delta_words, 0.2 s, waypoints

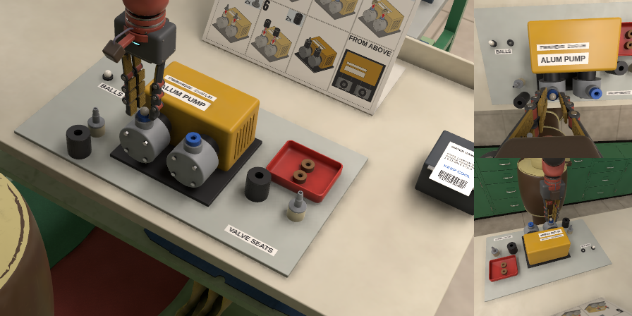R -80 929 1017, 0 100 -1, 86 -1 -51, 27. Camera 1880, 6 72 69, 100 -9 0

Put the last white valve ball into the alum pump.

R right 0 open 1
